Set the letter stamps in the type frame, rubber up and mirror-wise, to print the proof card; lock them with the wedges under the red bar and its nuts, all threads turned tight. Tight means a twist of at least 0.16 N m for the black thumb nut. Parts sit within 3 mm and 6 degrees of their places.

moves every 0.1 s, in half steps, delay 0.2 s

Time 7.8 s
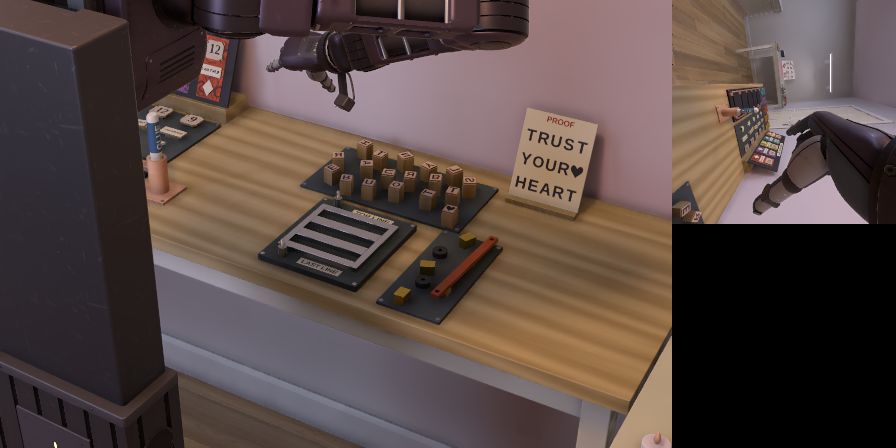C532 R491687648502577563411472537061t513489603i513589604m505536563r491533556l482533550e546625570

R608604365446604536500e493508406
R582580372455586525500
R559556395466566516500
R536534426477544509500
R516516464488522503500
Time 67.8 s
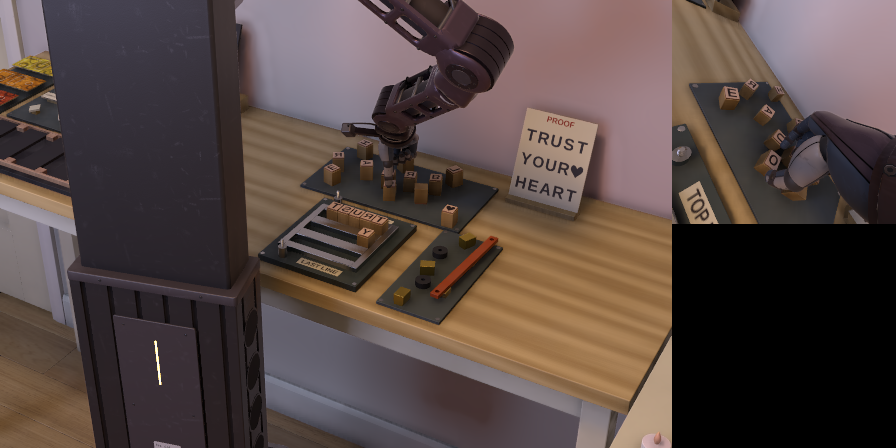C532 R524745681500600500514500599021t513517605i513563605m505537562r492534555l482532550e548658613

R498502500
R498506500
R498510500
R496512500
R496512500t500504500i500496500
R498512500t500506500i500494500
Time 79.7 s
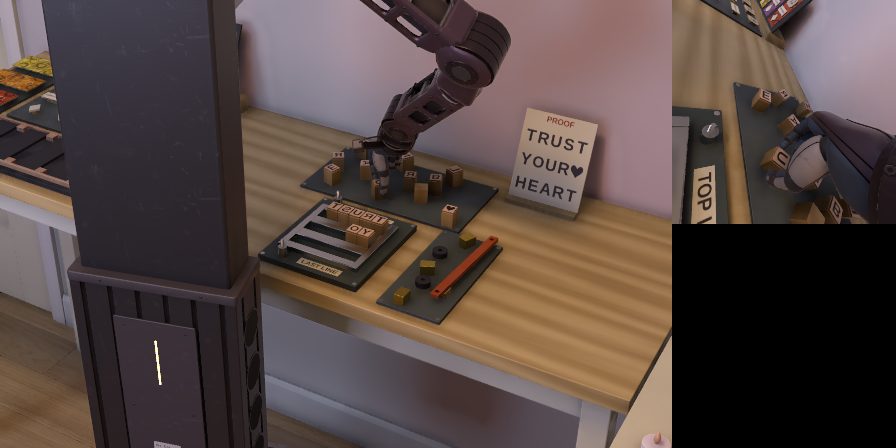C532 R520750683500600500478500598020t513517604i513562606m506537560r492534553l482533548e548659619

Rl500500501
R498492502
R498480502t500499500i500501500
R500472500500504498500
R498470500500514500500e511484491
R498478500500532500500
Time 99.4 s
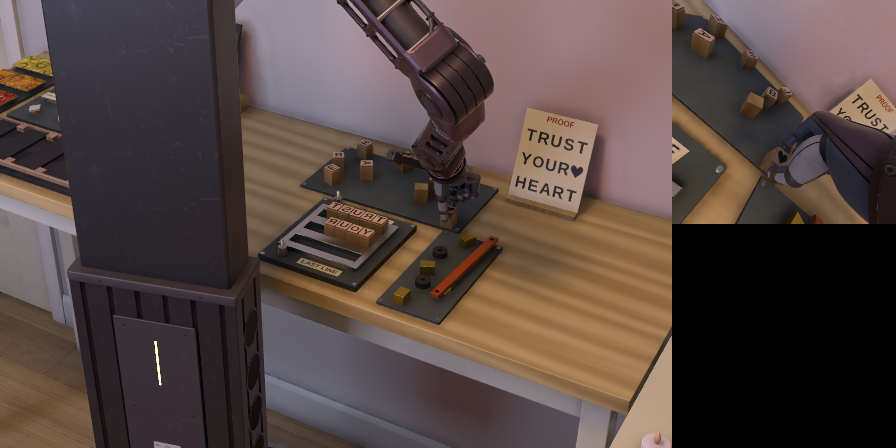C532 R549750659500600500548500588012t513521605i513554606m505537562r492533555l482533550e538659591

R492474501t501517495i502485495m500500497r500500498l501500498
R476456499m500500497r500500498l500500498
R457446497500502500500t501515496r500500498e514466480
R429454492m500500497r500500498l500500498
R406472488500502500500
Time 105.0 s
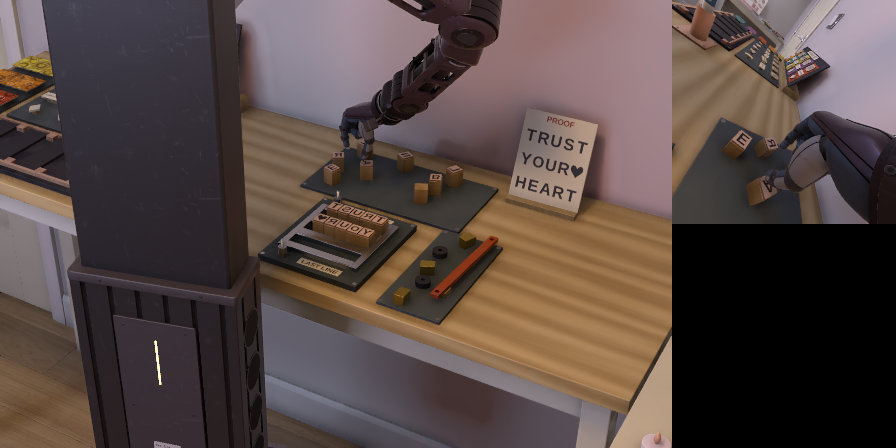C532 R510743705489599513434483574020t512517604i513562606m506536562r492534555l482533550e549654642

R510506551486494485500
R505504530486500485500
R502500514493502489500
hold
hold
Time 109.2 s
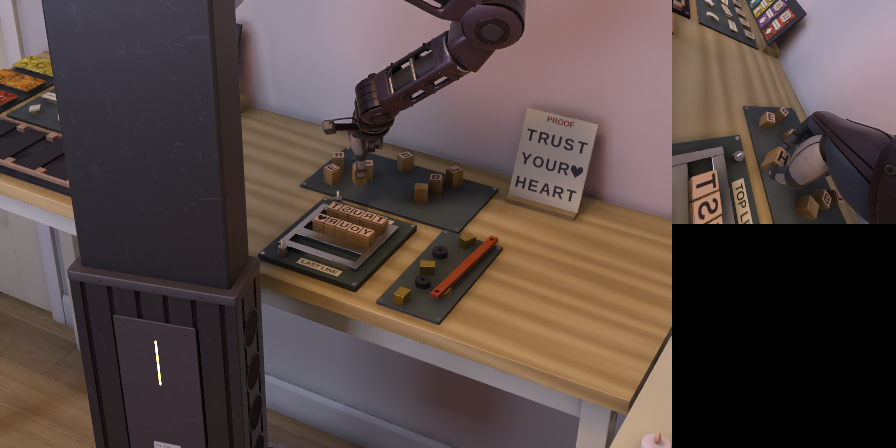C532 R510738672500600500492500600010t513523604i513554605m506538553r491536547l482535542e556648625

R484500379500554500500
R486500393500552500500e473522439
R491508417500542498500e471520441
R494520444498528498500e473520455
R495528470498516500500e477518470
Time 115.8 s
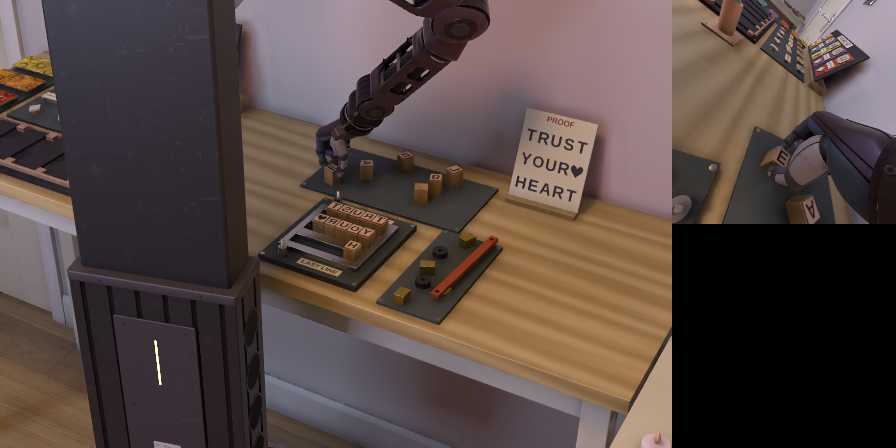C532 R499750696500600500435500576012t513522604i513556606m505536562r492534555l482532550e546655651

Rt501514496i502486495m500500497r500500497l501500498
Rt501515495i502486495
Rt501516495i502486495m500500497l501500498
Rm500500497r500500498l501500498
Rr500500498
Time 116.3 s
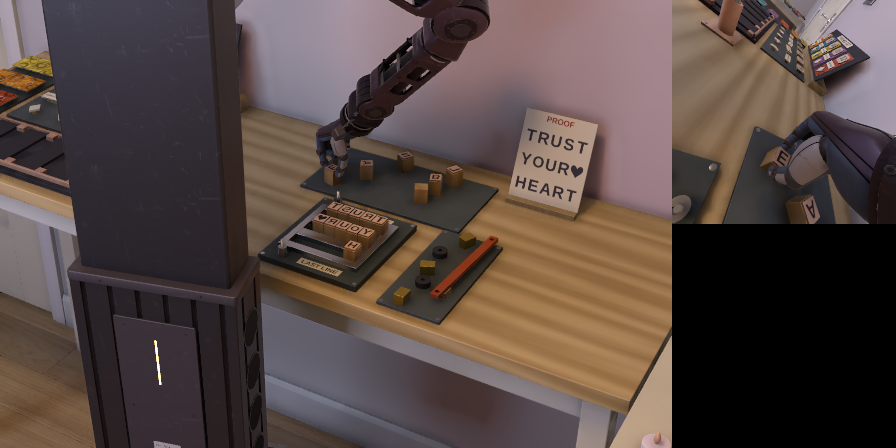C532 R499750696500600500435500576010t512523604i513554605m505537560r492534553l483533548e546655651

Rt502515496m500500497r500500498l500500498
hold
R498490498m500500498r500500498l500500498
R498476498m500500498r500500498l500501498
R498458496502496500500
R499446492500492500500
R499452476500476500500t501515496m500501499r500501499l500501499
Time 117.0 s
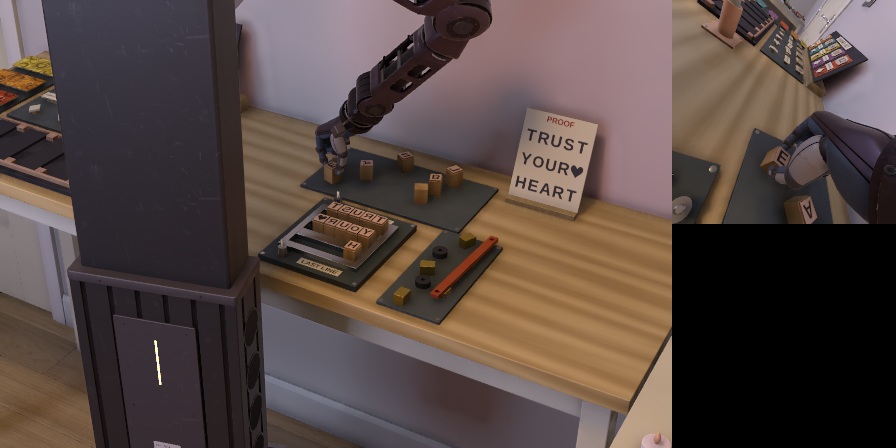C532 R499748696500600500435500576010t513523604i513554605m505537555r492534549l482533544e547653651

R499470456500456500500
R500486432500438500500
R500494413498426500500
R501498415498430500500m500500499r499501499l500501500
R500500432498444500500
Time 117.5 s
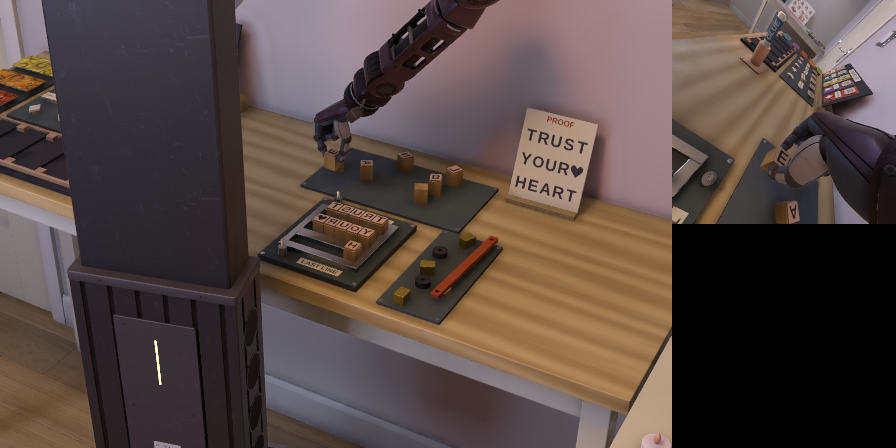C532 R499738687500600501415500553010t513523604i513554605m505538553r492535548l482534543e553641654

R501502439500452500500
R500500444500454500500e497496508
R499500436498450500500e502498498
R500500428498444498500e503504492
R501500423500440498500e503508488
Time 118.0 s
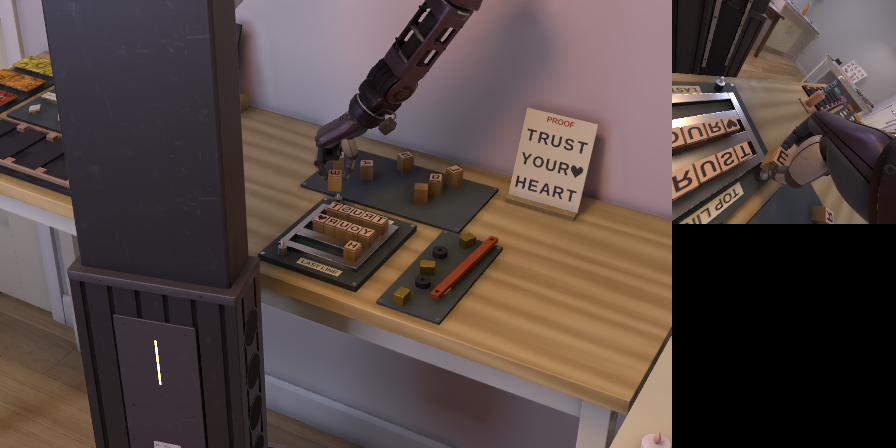C532 R500738668499600501400499503010t513523604i513554605m505538552r491535547l482535543e552636660

R502500411500430498500e502512486
R501500401500420500500e499518488
R502500407500420500500e495520494
R499502424500428500500e491524495
R498512446500446500500e489532491
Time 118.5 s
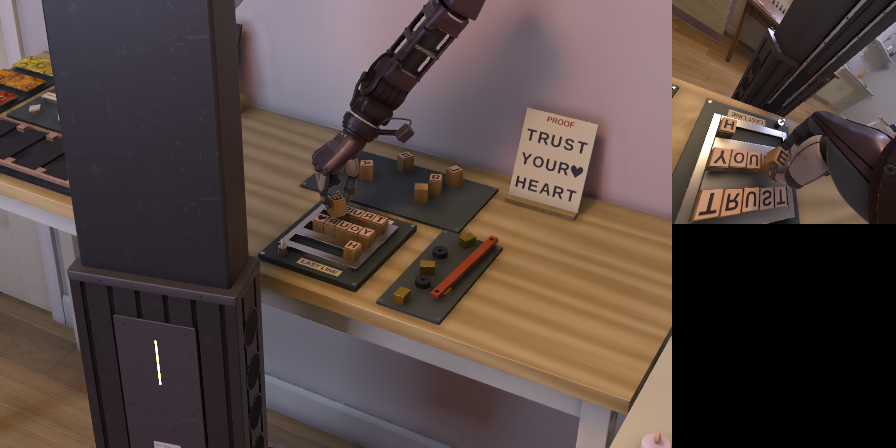C532 R500738645500600500416500445010t513523604i513554605m505538552r491535547l482535543e553638657

R498524466500464500500e489534489
R498528484500482500500e489530491
R500526496e491524491
R498514500
hold
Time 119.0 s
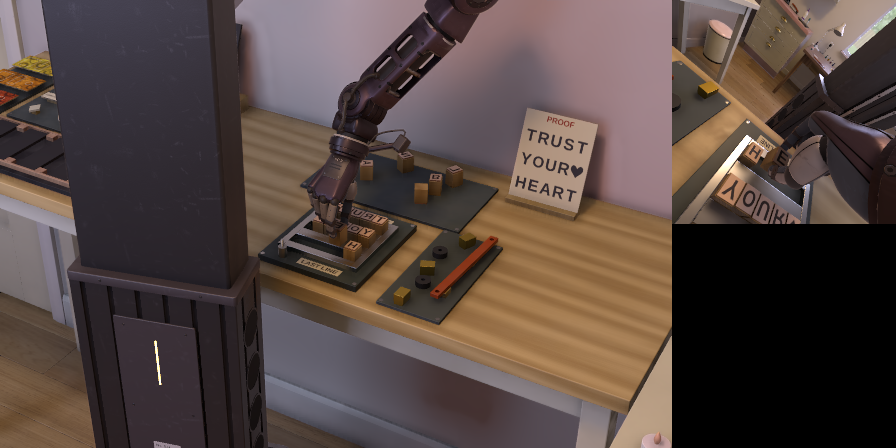C532 R501742633500600500447500415010t513523604i513554605m505538552r491535547l482535543e550646655

R498500500
hold
hold
R498504500
R500508500502498498500
R500512500e499508492
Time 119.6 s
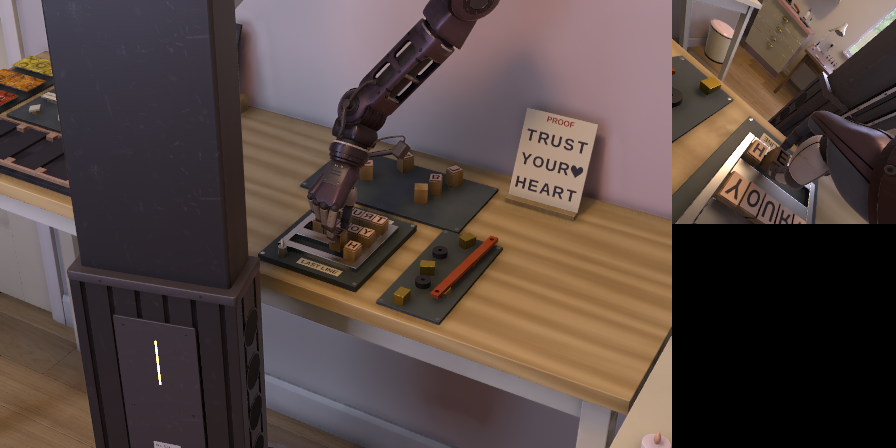C532 R501744632500600500447500415010t513523604i513554605m505538552r491535547l482535543e549648654

R500512500e499510488
R500510498e501508488
R500508498e501508488
R500508498e502508486
R500506500e502506486
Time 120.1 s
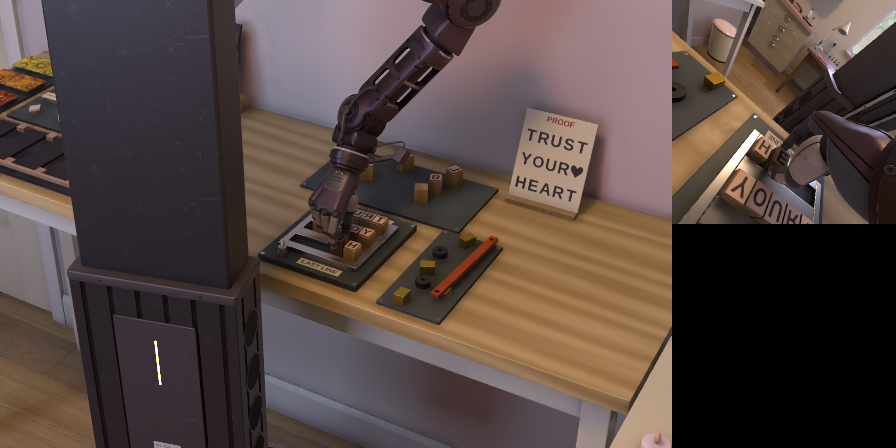C532 R501747632501600501448501415010t513523604i513554605m505538552r491535547l482535543e549650653

R500504500e502506486
R500504498t500510498i501492498e502504486
Rt500502500i500499500e502504486
R500502500t500498500i500502500
Rt500496500i500504500
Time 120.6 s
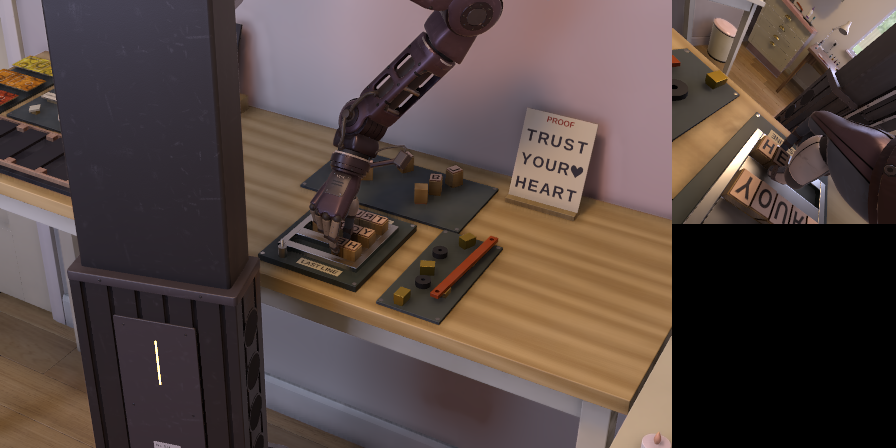C532 R502749632501600501448501415011t512522604i513554605m505538552r491535547l482535543e549652649

Rt500496500i500504500
hold
Ri500502500m500499504r500498502l500500502
R498496500m500498506r500499505l500498504
R498486500i500501500m500499507r500500504l501497504e509494487
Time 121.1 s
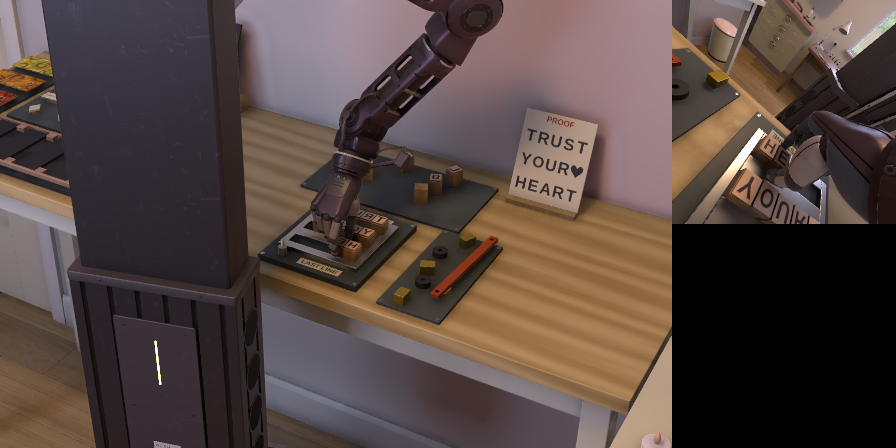C532 R502749632501600501448501415018t512518605i512559605m505538552r491535547l482535543e549652648

R498474502t500498500i500503500m500500505r500500503l501498504e514488478
R499468508500504500500m500501503r500500502l500500502e517484474
R502470520500512500500m500500502l500500502e517482476
R506484540500522500500m500500502r500500502
R509494563500532500500t501500500
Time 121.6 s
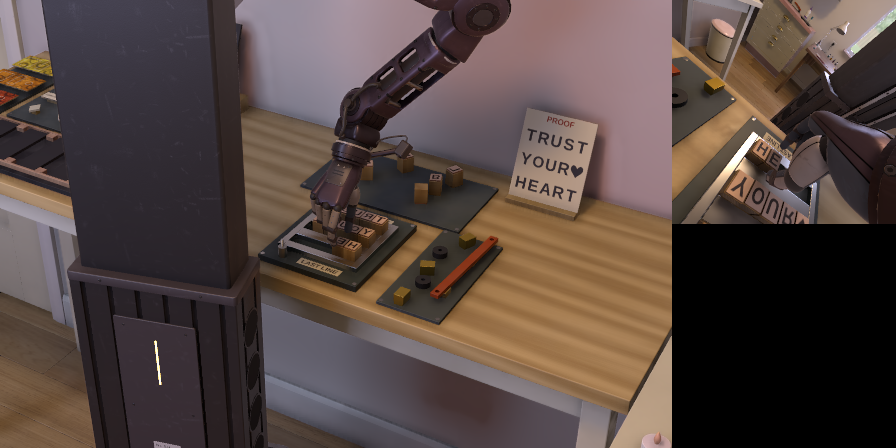C532 R502744633501600501446501416020t512517605i513562605m505536560r491534553l482533548e552650644

R514500589500542500500r500500502l501500501
R518500605500546500500
R521500616500550500500
R521500618500550500500
R521500618500550500500
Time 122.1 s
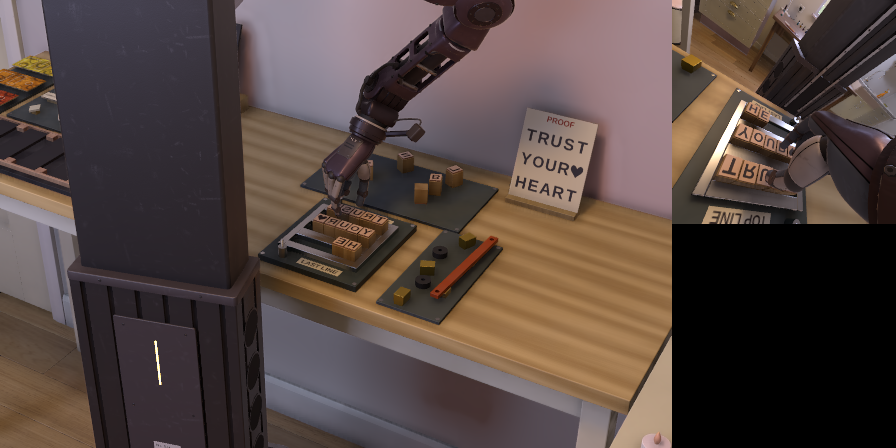C532 R506742654501600500420501439021t513516605i513563605m505536562r491534555l482533550e554647644

R519500617502548500500
R519502617502548500500
R518506609502548500500
R516510591500544500500
R512510569500536500500
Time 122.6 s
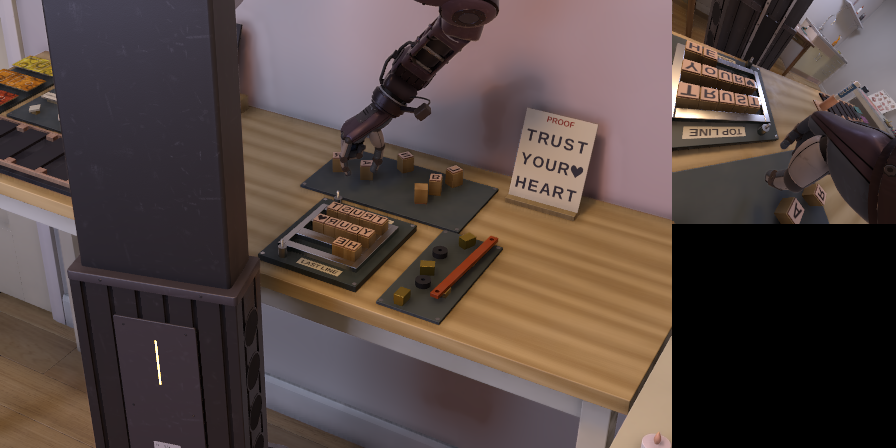C532 R512743686500600500402500481021t513516605i513562605m505536562r491534555l482533550e550649651

R507508543502524498500
R503504524502516498500
hold
R498500502
hold
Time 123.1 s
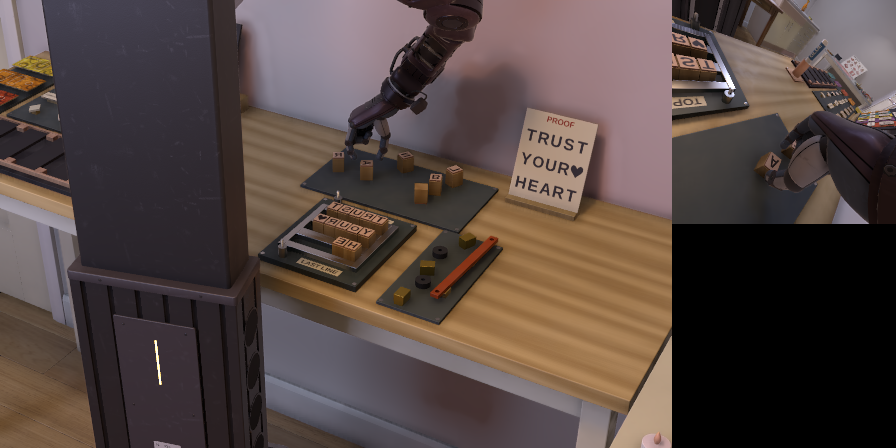C532 R515745700500600500400500506021t513516605i513563605m505536562r491534555l482533550e545653656

hold
R500512498
R500522498t500505500i500495500
R498524498
R496520500t500505500i500495500
R498512500t500504500i500495500
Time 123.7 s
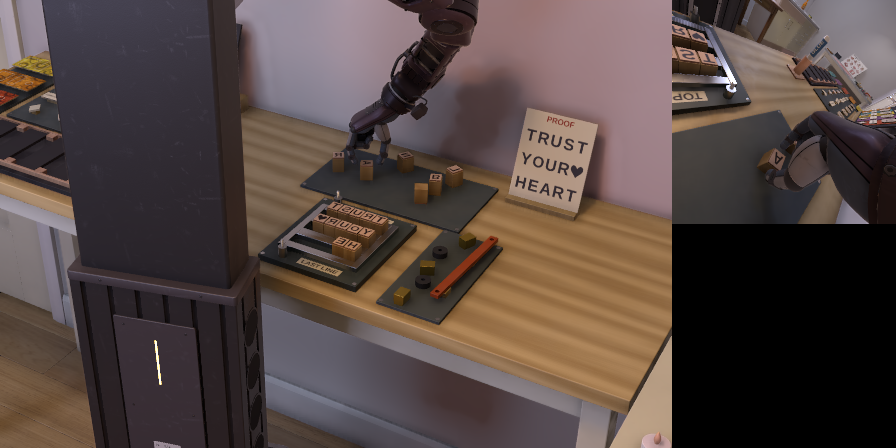C532 R515748700500600500400500506018t513518605i513561605m505536562r491534555l482533550e543655657

Rt500504500i500495500
Rt500504500i500495500
Rt500503499i500496499
Rt500508497i501491497m500500499r500500499l500500499
Rt501514496i502486495m500500497r500500498l500500498
R498498498t501515495i502486495
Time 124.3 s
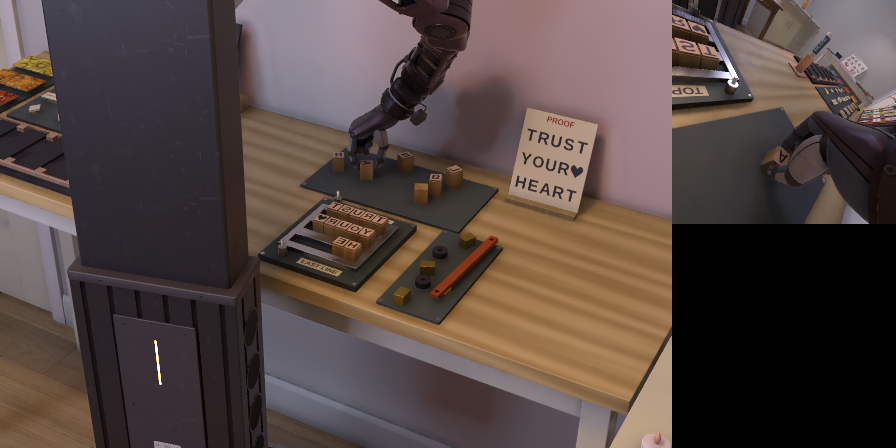C532 R515750700500600500400500506011t513523605i512556606m505536562r491534555l482533550e541657657

R498488498t501515496m500500497r500500498l501500498
R497474494500498500500m500500497r500500498l501500498
R492458479500488500500r500500498
R487448459500478500500m500500497r500500498l500500498
R479454436500466500500
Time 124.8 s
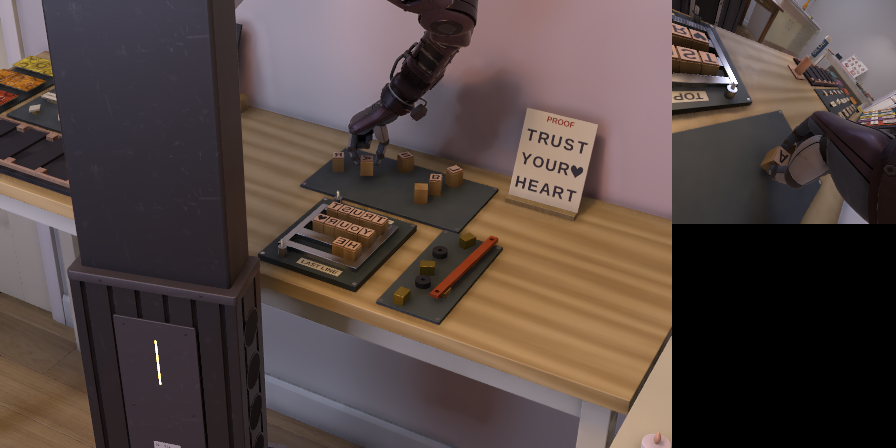C532 R515746699500600500400500505010t513523604i513554605m505536557r491534552l483533547e543655657

R472468413500456500500m500500497r500500498l500500498
R466484395498450500500
R465494385498448500500e516484480
R462500379498446500500m500501499r500501498l500501499e512488483
R462500377498446500500e508494485
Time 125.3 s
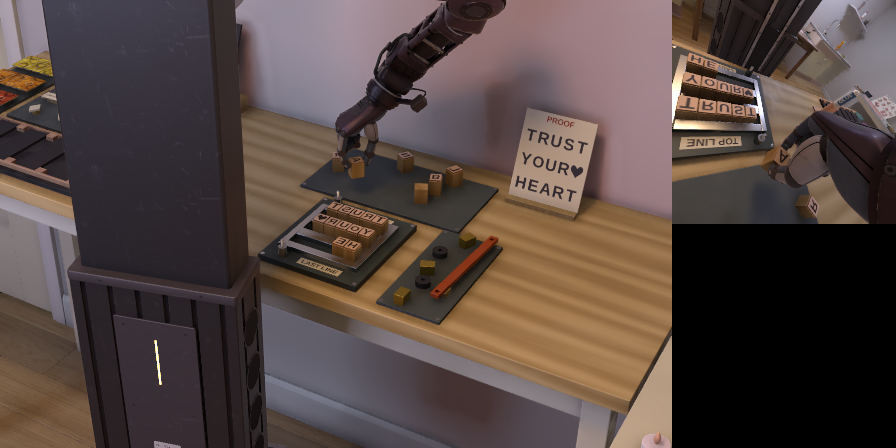C532 R508738678501600500405501468009t513523604i513554605m505536554r492534550l482533545e552646650

R462500379498446500500
R465500385498448500500
R469500401500452500500
R473502421500458500500
R482514446498470500500
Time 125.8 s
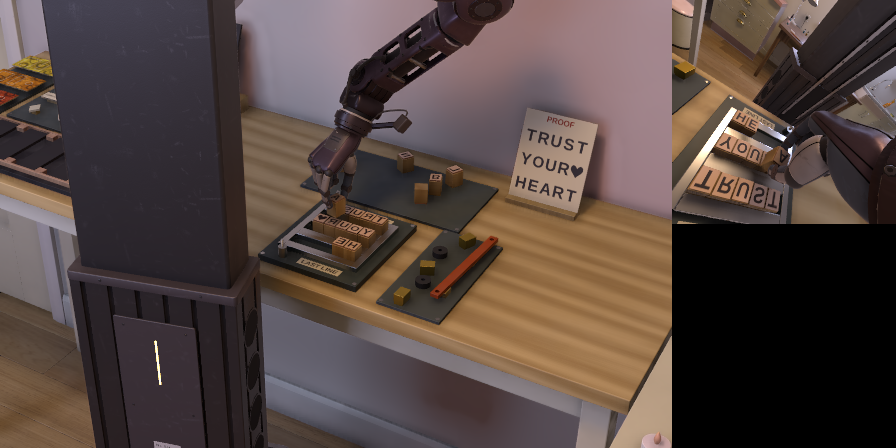C532 R499738646501600500431501427010t513523604i513554605m505537553r492535548l482534544e553646646

R488524467498480500500
R494528485
R498524496
R498514500
R498504502500500500500
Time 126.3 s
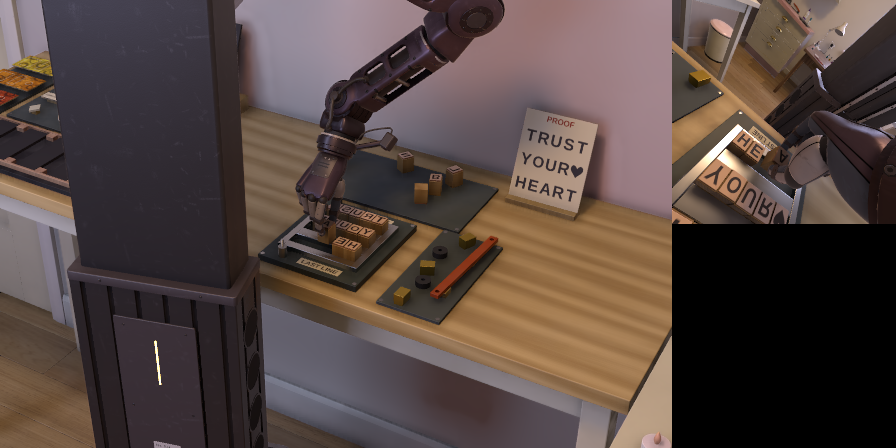C532 R496743636500600500447500415010t513523604i513554605m505537553r492535548l482534544e550651647

hold
hold
R498502500
R500506498
R500510498
R502510500
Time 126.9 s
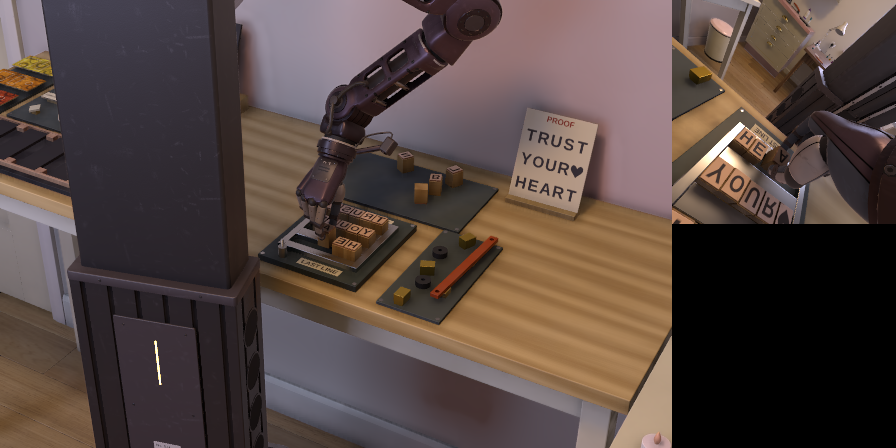C532 R496745636500600500447500415010t513523604i513554605m505537553r492535548l482534544e549653647

R500510500
R500510500e495502507
R500510500
R500508500
R500506498
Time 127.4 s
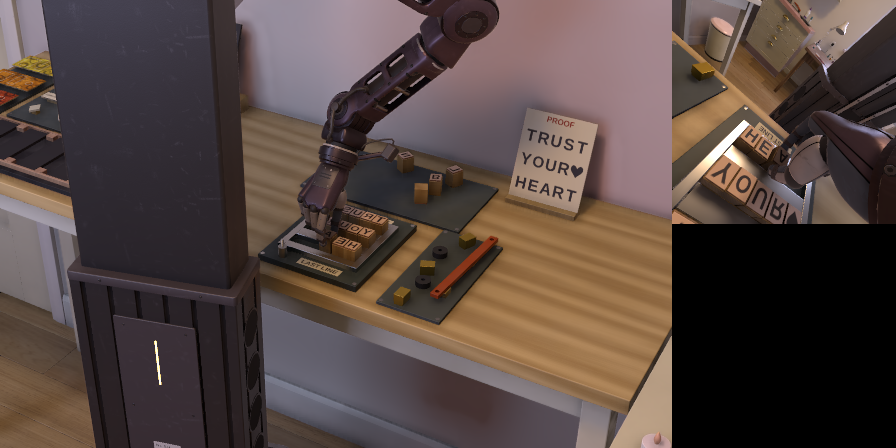C532 R497748635500600500447500415010t513523604i513554605m505537553r492535548l482534544e548654648

R502502498500500502500t501512497i502489497r500501499l500501499
R500502498t501505499i501496499l500501500
R498502500t500499500i500501500r500499500l500500501
Rt500497500i500503500r500499501l500499501
R498500500t500496500i500504500
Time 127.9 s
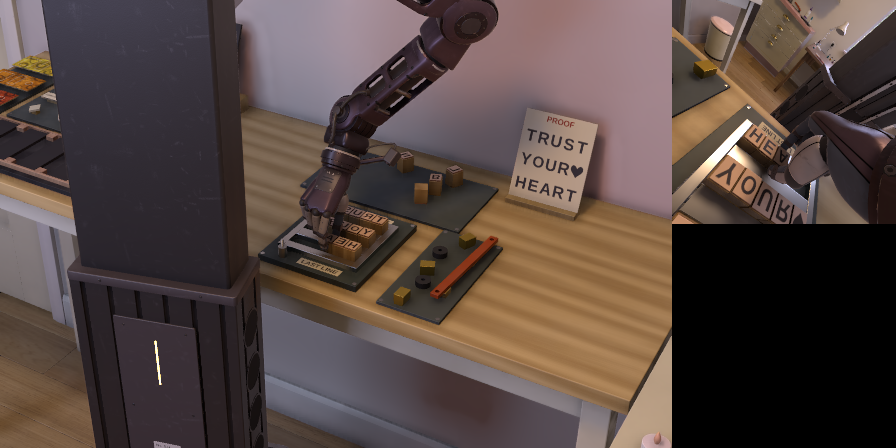C532 R497749635499600500447500415011t513523604i513555605m505537553r492536547l482535543e548654648

hold
Rm500500502r500500501l501500501
Ri500501500m500500505r500500502
R498488500t500499500i500501500r500499505l501499504e507496491
R498476500t500497500i500503500m500500505l500499504e514492480
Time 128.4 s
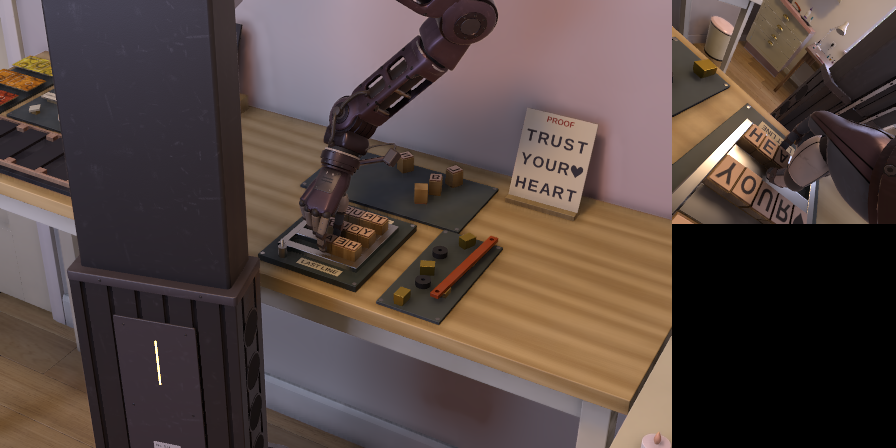C532 R497749635499600500447500415017t513519604i513559605m505537554r492534549l482534545e548654648

R500468502494506503500m500500505e518486478
R500470502489518505500r500500502l500500502e518482480
R500480502487538510500e519482472
R498492502489558511500r500500502l500500501
R498500500491572511500
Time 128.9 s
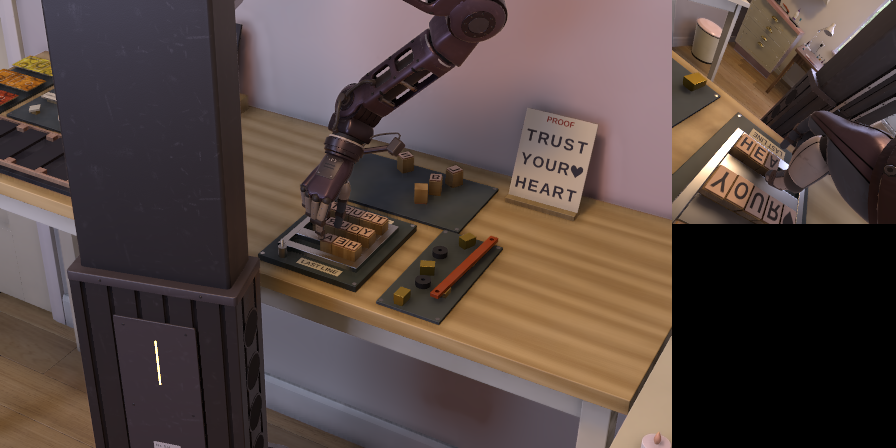C532 R497743635496600495440494420021t513516604i513562605m505537561r492533554l482533549e551652644

R500500504493582511500
R502500520495586511500
R503500542497588508500
R506502570501586506500
R507502596500586502500
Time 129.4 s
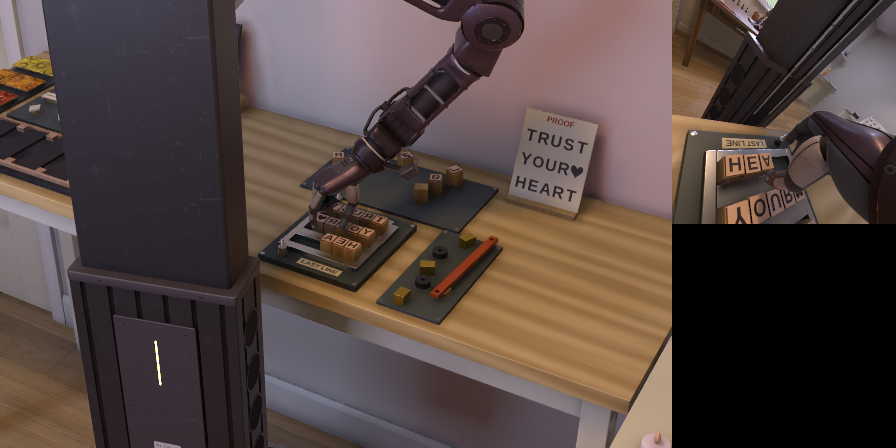C532 R497742638482598496404481479021t513516604i513562605m505537562r492533555l482533550e555648628

R505500616500586500500
R504500628500586498500
R503500635500588496500
R503500635497588494500
R501504635495588492500
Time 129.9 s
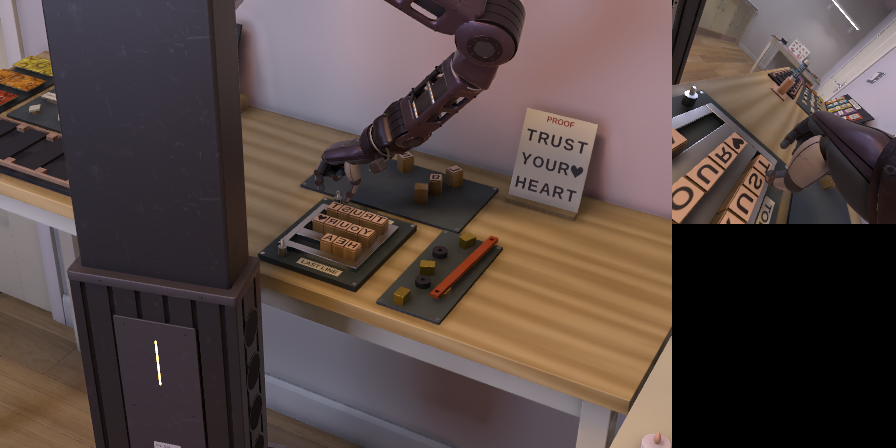C532 R500743666484598510418481554021t513516604i513562605m505537562r492533555l482533550e554651621

R501506635491586493500
R502506621489582495500
R500504603487574495500
R498504575485558496500
R497502547484536498500
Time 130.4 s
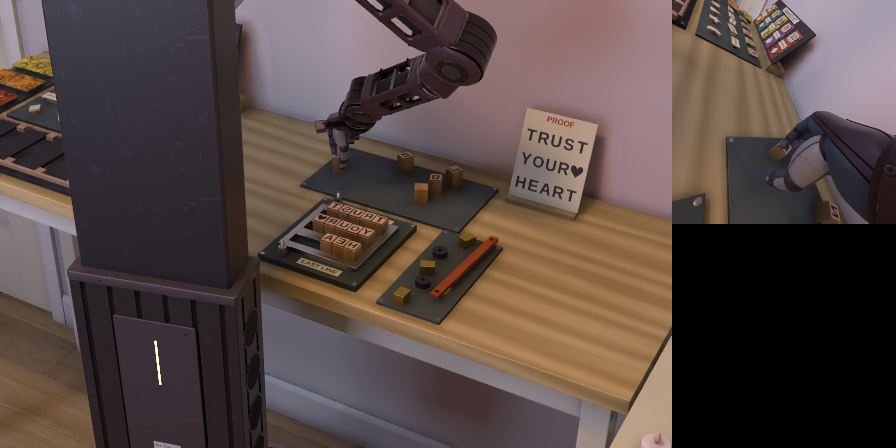C532 R502744699497600509479491597021t513516604i513562605m505537562r492533555l482533550e545663629

R497500525490518499500
hold
hold
hold
R496512500
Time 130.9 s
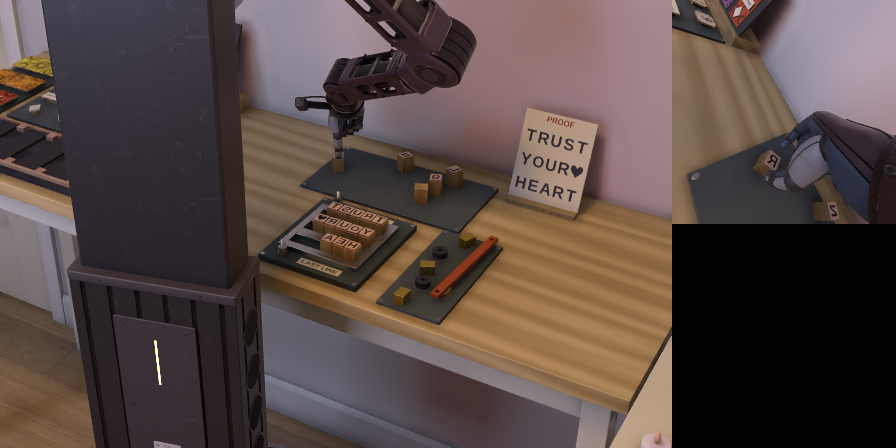C532 R502745708500600500502500600021t513516604i513562605m505537562r492533555l482533550e539668638

R498524500t500505500i500496500
R498524500
R498520500i500496500
R498512500t500504500i500496500
Rt500504500i500496500
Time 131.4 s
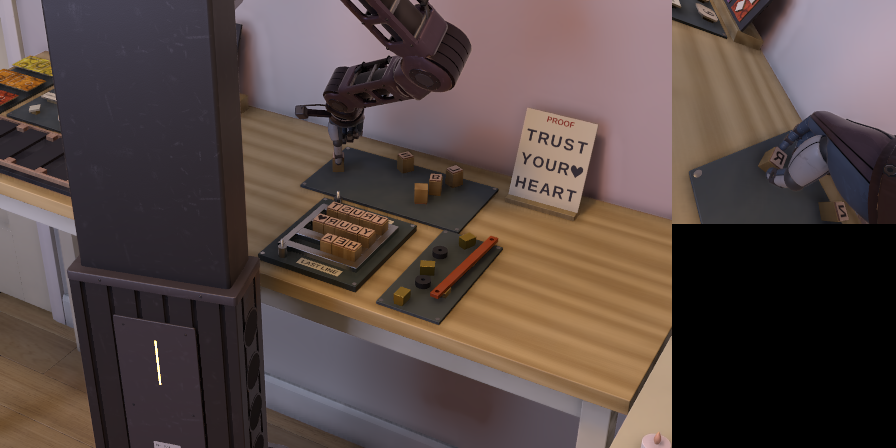C532 R502749708500600500502500600016t513520604i513559605m505537562r492533555l482533550e537670638

Ri500496500
Rt500499500i500499500
Rt500505499i500495499r500500499
Rt501511497i502489497m500500498r500500498l501501498
Rt501515496i502486496m500500497r500500497
hold
R498496500t501514496i502486496m500500497r500500498l500500498
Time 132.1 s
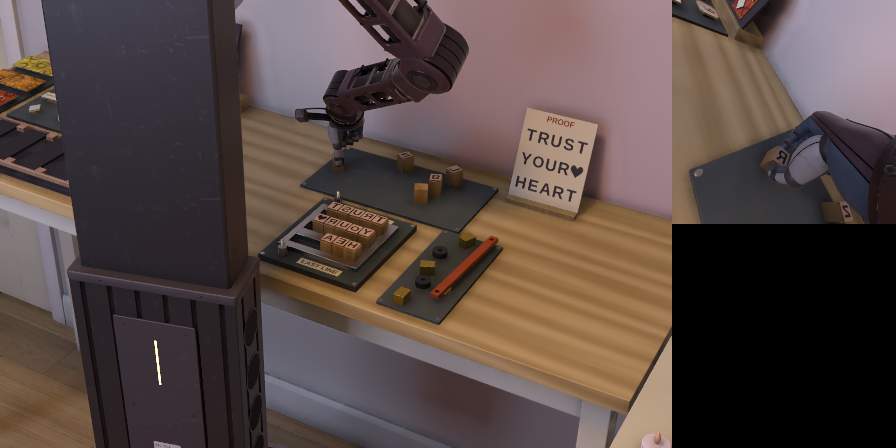C532 R502750708500600500502500600011t513523604i513556605m505537561r492533555l482533549e536670638

R498486500r500500498
R497474494500502498500m500500497r500500498l500500498e514486498
R496458478500506500500r500500498l500500498e523480485
R493448458500512500500
R488454429500518500500m500500498r500500498l500501498
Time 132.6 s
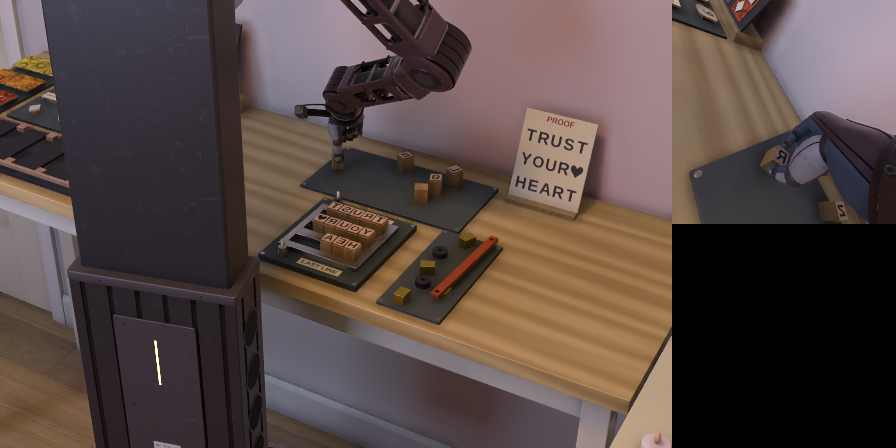C532 R502747707500600500502500600010t513524604i514555605m506537557r492533551l482533546e538669638

R483470403500522500500
R479486386500524500500e503498421
R478496378500526500500t502514496m500501498r500501499l500501499e497498420
R480500373500526500500e493498418
R479502371498526498500e489494421
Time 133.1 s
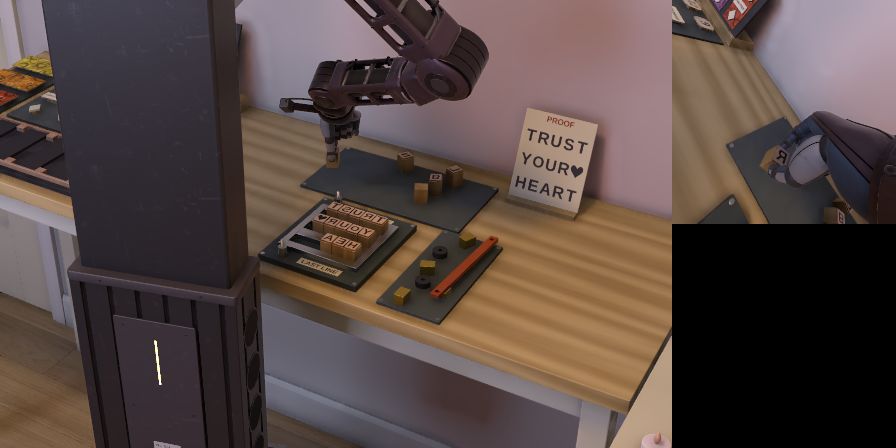C532 R499738687500600500519500598010t513524604i514555605m506537554r492533549l482534544e542667623

R480502373498526498500
R478500378500524500500r499501499e474490410
R480500392500522500500e465490405
R486502411500522500500e460488416
R489514439500516500500e463492438
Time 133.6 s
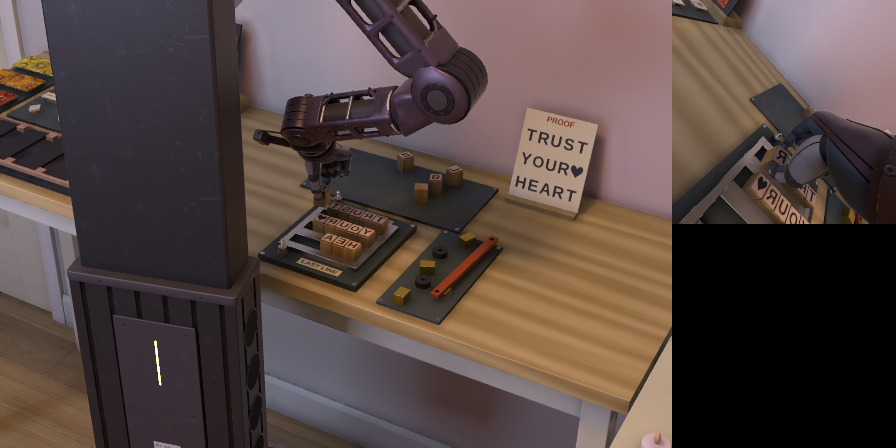C532 R494738653500600500541500591010t513524604i514555605m506538553r492534548l482535543e538665601

R492528465500510498500e465500460
R496530486e473506477
R498526496498502500500e483506488
R500514502e491504495
hold
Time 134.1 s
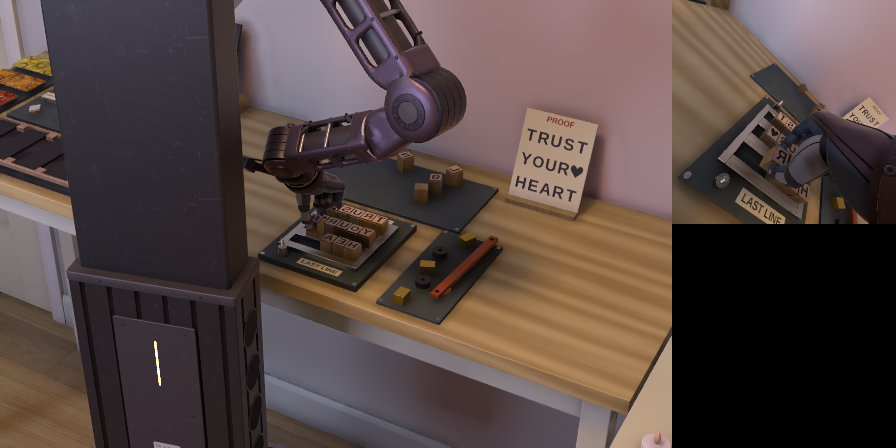C532 R492742638500600501552499585010t513524604i514555605m506538553r491535547l482535543e528664586

R498500502
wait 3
R498500504
hold
Rt503514496r500501499
hold
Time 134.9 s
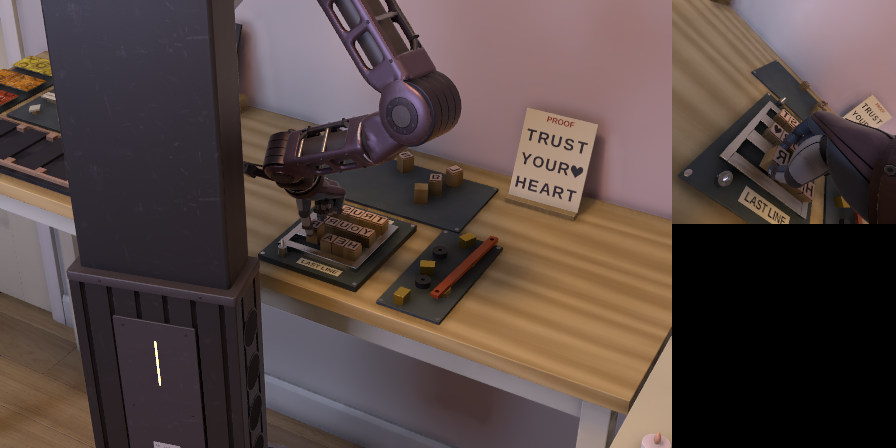C532 R492744638500600500553500585010t513524604i514555605m506538553r491535547l482535543e527665585

hold
R500502502
R500506502502502498500
R500510500502504496500
R500512498502504496500
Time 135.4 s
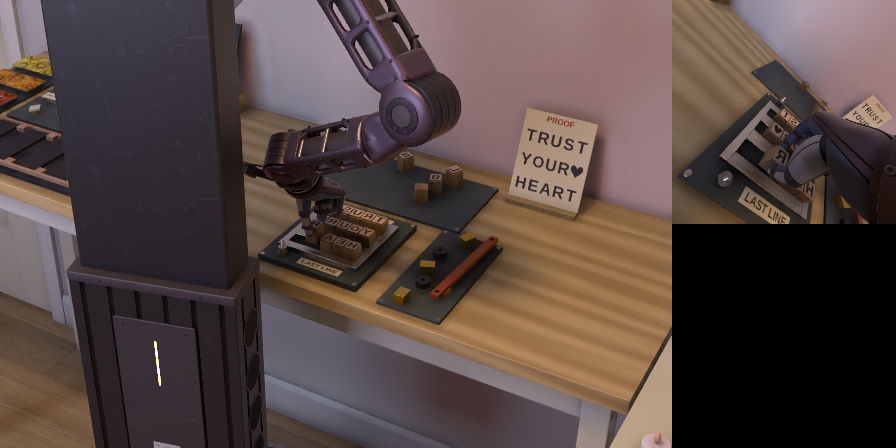C532 R492744639500600500553500585010t515524604i514555605m506538553r491536547l482535543e527665585

R500510500
R502510502
R502510502
R500508502
R500506502
